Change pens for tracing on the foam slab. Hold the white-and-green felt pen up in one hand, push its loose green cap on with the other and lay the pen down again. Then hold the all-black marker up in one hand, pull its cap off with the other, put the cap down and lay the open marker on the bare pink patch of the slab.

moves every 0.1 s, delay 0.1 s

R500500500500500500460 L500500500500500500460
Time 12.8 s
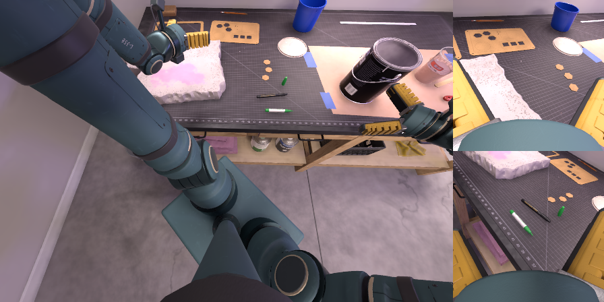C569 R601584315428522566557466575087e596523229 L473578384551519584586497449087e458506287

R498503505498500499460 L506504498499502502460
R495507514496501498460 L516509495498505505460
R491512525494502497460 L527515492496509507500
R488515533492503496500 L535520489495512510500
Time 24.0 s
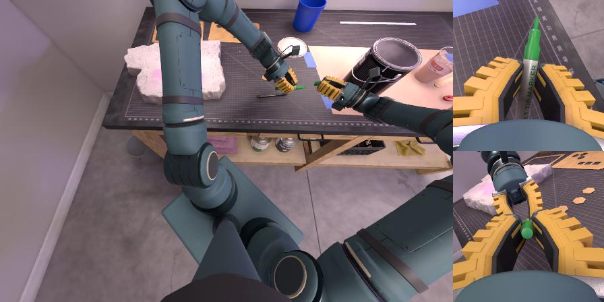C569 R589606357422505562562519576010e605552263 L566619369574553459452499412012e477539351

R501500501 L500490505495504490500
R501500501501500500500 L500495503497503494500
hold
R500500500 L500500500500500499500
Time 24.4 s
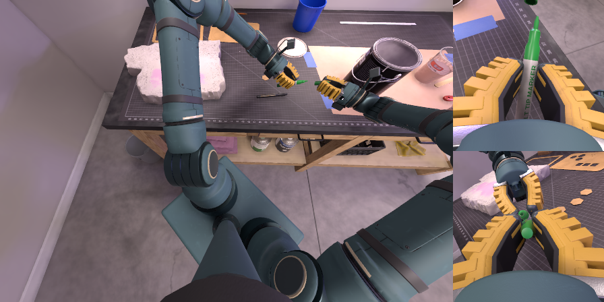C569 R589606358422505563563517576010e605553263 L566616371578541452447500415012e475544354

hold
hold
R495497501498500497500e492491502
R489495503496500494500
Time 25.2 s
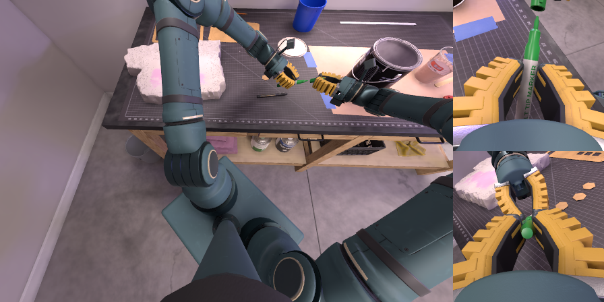C569 R583603359423517562564516575010e600546264 L566615371578541452447500415012e474544354

R490509506
R491508506
R491507505
R493507505
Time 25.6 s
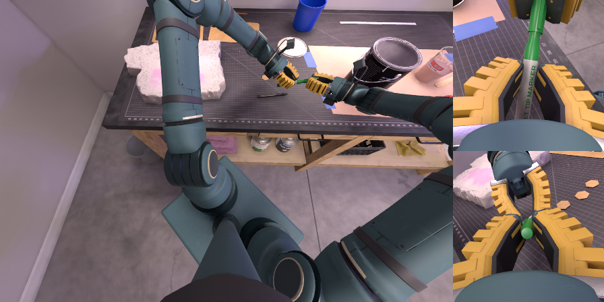C569 R579607362424518562564516575010e598547267 L566616371578541452447500415012e474544354

R496504503
R498502501
hold
hold
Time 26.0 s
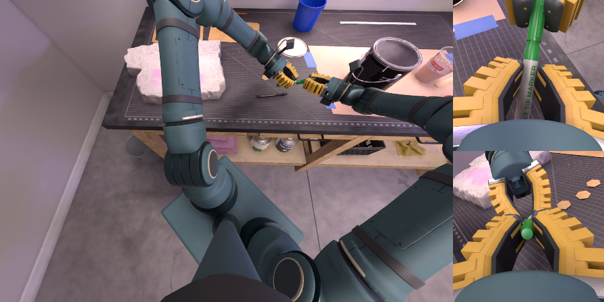C569 R578608363424517562565515575010e598548267 L566616371578541452448500415012e474544354

R499501501499500500495 L501499499500500500490
hold
hold
hold
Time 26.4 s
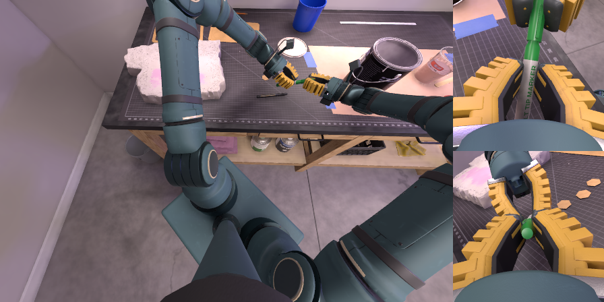C569 R578608363424518562565516575009e598548267 L566616371578541452448500415012e474544354

R498501501
R495502503
R492504505
R489506507500499500500 L503498498
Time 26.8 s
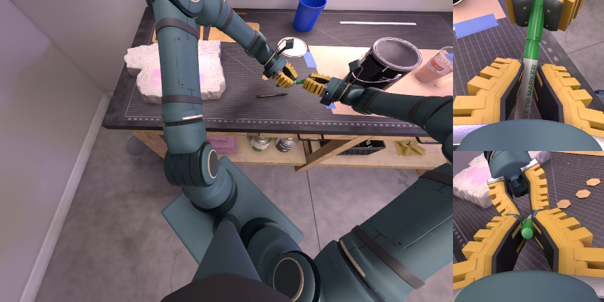C569 R578608363424518562565516575009e598548267 L565616371578541453448500415009e474544354

R488507507
R487508507500499500495
R486508507500500500495
R487507506499500500494
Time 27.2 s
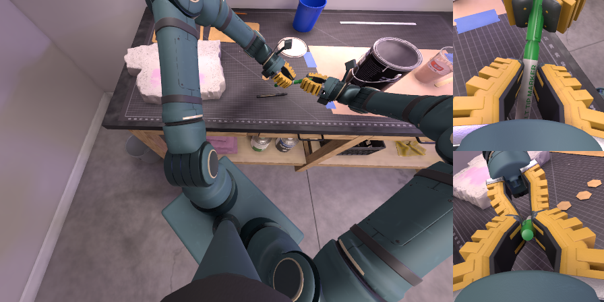C569 R576609365424518562565515575010e598549269 L564617372578543453449500414010e474544354

R488506505499499500493
R489506504499499500492
R490506504499499500492
R490506503499499501492
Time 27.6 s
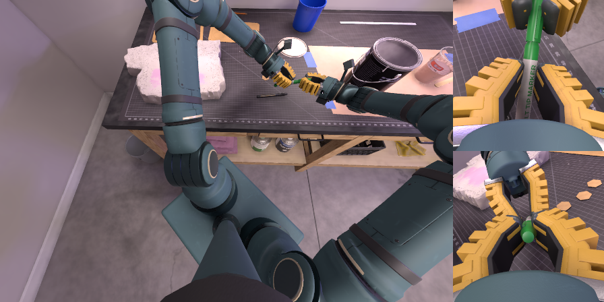C569 R575610365424518563565515574011e597549269 L564617372578543454449500414010e474544354

hold
R490505504500499500500
R490505504
hold
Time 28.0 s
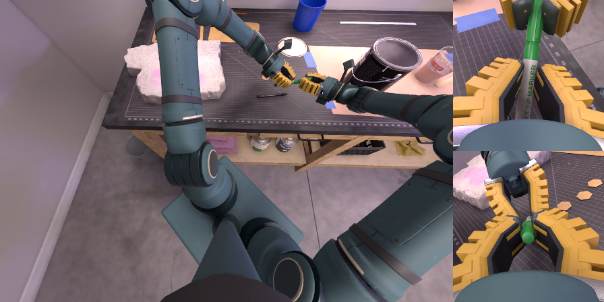C569 R575610365424518562565515575011e597550269 L564617372578543454449500414010e474544354

R491505502
R497501499
R503497495
R507494493500500501492
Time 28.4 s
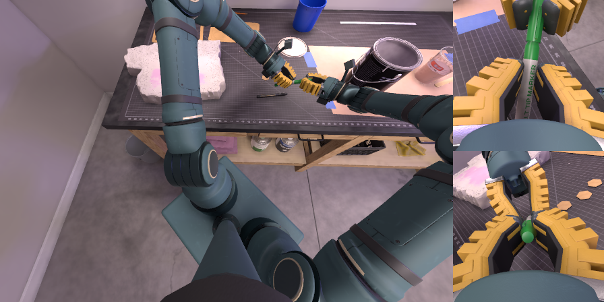C569 R576609364424518562565515575011e598549269 L564616372578542453448500414009e474544354

R508493493500500501493
R506495496500500500494
R503497498500500500495
hold
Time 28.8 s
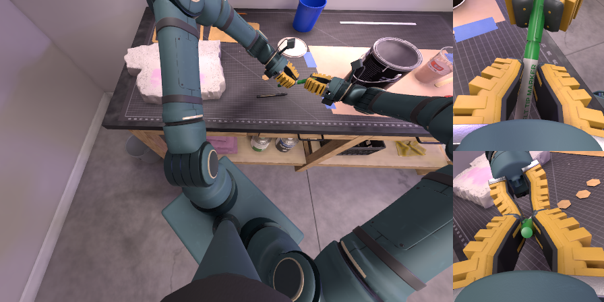C569 R579607362424518562564516575009e598548267 L566615370578540452447500415008e474544354

hold
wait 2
R501499500500500500534
hold
L499502501
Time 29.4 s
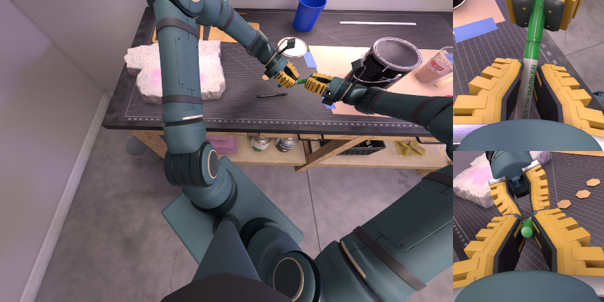C569 R579607362424518562564516575008e598547267 L566615370578540452447500415008e474544354

hold
hold
hold
R503497497500499499500
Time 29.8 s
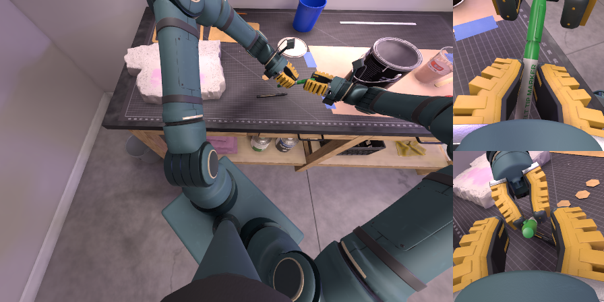C569 R579607362424518562564516575042e598547266 L566616371578541452448500415008e474544354

R511490493501499498500
R515485491502499493500 L500502498500499502500
R512487493503497487500 L499505495501496505500
R506490497503496484500 L498508493502492508500
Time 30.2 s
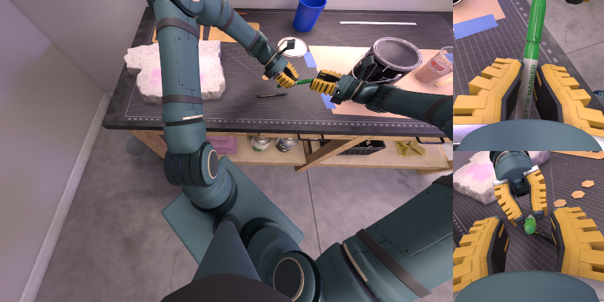C569 R584602359424524561564508577042e598543263 L566616370577544454449499414008e474543353

R504493499504496483500 L496512491503490511500
R502494500504496482500 L496514489504489514500
R502495500504496482500 L497514489504488514500
R501495501504496482500 L496514489504487514500
